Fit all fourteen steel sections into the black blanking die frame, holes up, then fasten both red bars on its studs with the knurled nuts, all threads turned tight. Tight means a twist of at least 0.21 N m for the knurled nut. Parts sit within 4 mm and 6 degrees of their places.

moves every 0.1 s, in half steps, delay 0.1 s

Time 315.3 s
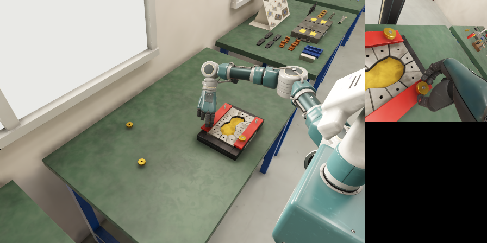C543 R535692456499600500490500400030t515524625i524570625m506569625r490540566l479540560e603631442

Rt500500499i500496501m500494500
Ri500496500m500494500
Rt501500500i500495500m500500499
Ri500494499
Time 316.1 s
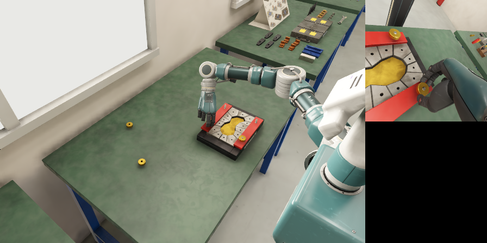C543 R535692456500600500492500400023t515525624i524563625m506563625r490540565l479540559e601630442

R500500498502590500500t502515497i499492498m500491497r500500497
R502500498502610502500t503517496m500490496r500500497l501501498e602492496
R502500498500616502500t505518495i498491497r500500497l500500498
R502500498500608502500m499489495r500500497l500500498
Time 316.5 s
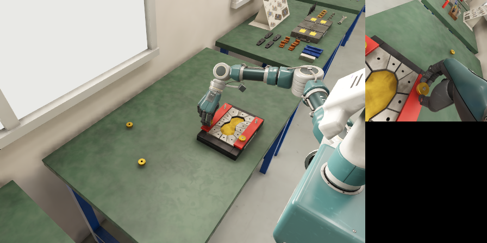C543 R535692456500600501434501425021t511526624i524562625m506563626r490540561l479540556e617629441

R500500500500598502500t508518496l500500498
R500500500502590502500t510517496i498493498m499487495r500501497l500501498
R500498502502584502500
R500498502502576500500
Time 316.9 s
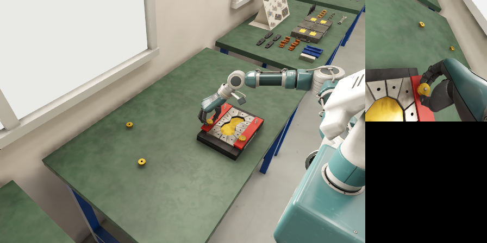C543 R535692455500600500401500483021t509526624i524561625m506563626r490540558l478541553e633627438

R502500498500572500500t512518495r500501499l500501498e520488495
R504500494500572500500
R504500494502572500500t515518495i498491497m500490495r499502499
R501500492502578500500
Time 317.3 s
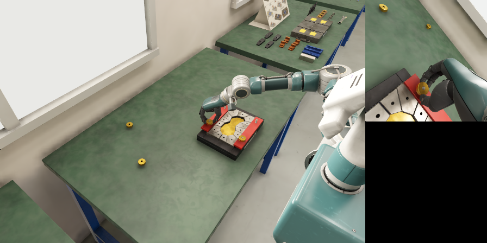C543 R535692457499600499406500533020t510527623i524563625m506561626r490542556l478542551e637625437

R500498494502586500500
R500498494500594500500t514516496m499488495
R500498496502606498500e439544516
R502498498502614498500i497491497m499485494
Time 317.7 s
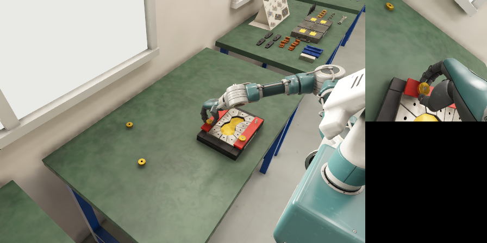C543 R534692456499600499442500581021t516527624i524562625m506565626r490543556l478542551e633626438

R504500498500618500500t504516495m500484493e403532516
R508500497502608498500t499508498i499497499m500490496e407506514
R512500495502580496500t497497501i501502501m499498500
R514500493500548496500t497493502i501505501m499500500
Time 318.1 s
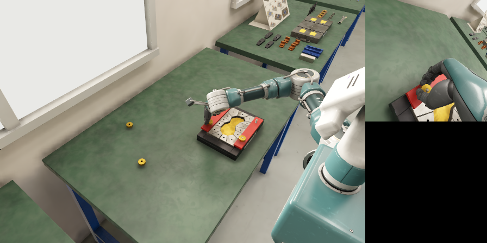C543 R533692457498600501514500599013t522533622i523557624m507566627r490543556l478542551e615633441

R514500493498524496500t498493501i501505501m499500499
Rt497495500i500503500m499501499
Rt498497500m499502500
Rt497493500i499507499m500508499r500499502l500499502
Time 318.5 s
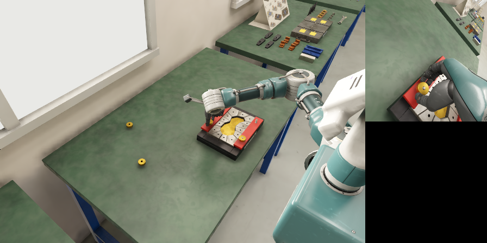C543 R536692456499600500530500596026t520525624i525565625m505567626r490543556l478542551e610633442

Rt497494500i499509499m501506499r500499504l500499503
Rt497497500i499508500r501497505l501498506
R500500496500494500500t498501501i500503501r500499506l501499504
R500500496500480498500t498501501i500500501r500500504l500500503
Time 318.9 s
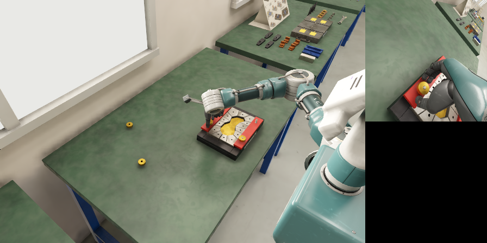C543 R535692456499600500529500596039t517519624i523574625m506573625r490540561l478540555e610633441

R500500494500460498500t499501500m500499500r500501503l500500502
R502498496500440498500i500499500r500500502
R502498496500424500500r500500502l500500501
R502498498498418500500l500500501e577484489
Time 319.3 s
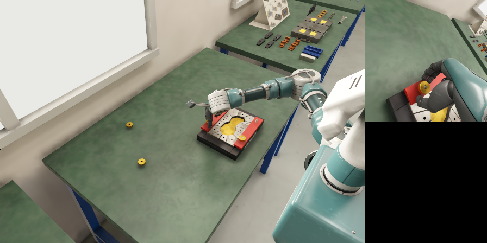C543 R535693456501600500497500600037t516521624i523573626m506573625r490541565l478540558e616633441

R502498498498422500500t499504500i500495500m500495500r500500501l501499501
R500498500500438502500l501499501
R500500500500458502500t500504500i500495500m500495500
Rt500504500i500495500m500495500
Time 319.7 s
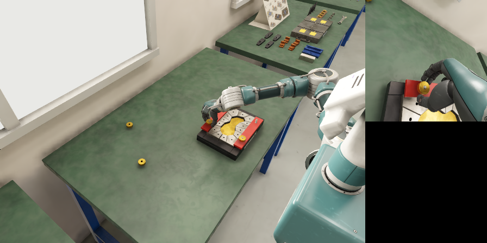C543 R535693456501600500449500586029t515524624i524569626m506568625r490541566l479539559e629630439

Rt500504500i500495500m500495500
Rt500501500i500494500m500494500
Rt501507498i500496499m500496498r500500499
Rt502519495i499492497m500492496r500500497l500500498
Rt503528490i498488495m499488494l501500497
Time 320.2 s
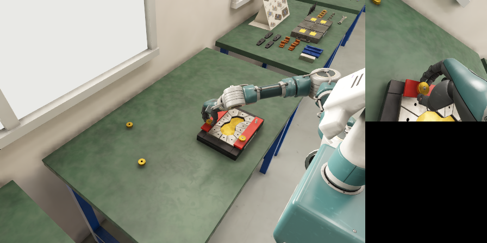C543 R535693456501600500446501584023t515526624i524564626m506564626r490541566l479539559e631630439

R498498496500512500500t503527490i498487495r500500497
R498498498500530500500t503527490i498486495m500486494r500500497l501501497
R498498498502552500500m500486494r500500497
R498498498502568500500r500500497l500500498e439508512
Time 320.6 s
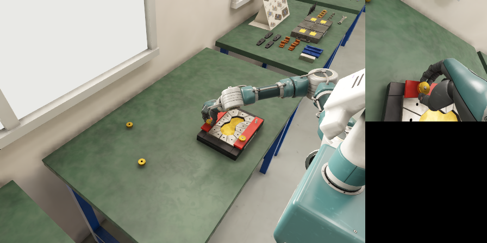C543 R535693456501600499458501591021t513528624i525563625m506564625r490540561l479540555e629631439

R500498498502578500500t507527490i497487496m499485494r500500497l500500498
R502496500502580500500t511527490l500500498
R504498498502570498500t515527491i497489497m499483493r500501498l500501498e438508506
R502496496500554500500t518527490i497489496
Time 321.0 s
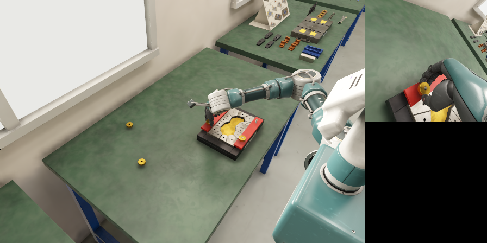C543 R535693456500600500510500600018t505529623i525562625m506564625r490540558l479540553e616633441

R500496496500532500500
R498498496t515523493m499488495r500501499l500501499
R498496496t508510499i499495499m500495498
Rt500499500i500500501m500501500r500499500l500499500
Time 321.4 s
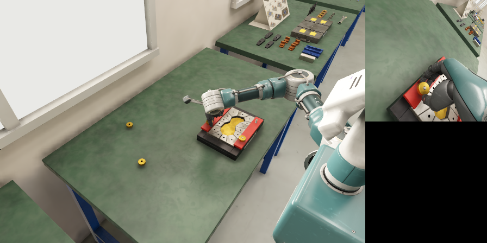C543 R535693456500600500528500596018t505530623i525563625m506563625r491542557l478541551e610634442

R498496496i500501500r500499501l500499501
Rt501498500i500501500m500501500
Rt502498500i500502499m500501499
Rt502496500i500504499m500504499
